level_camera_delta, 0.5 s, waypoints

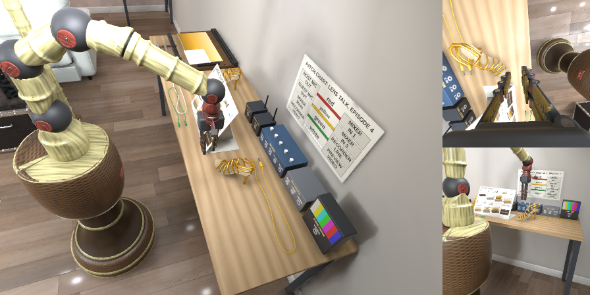R 10 761 664, -1 100 1, -98 -1 -21, 26. Base. Camera 1854, 6 75 66, 100 -8 0

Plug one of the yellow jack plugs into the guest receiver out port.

R500500501 B563515500
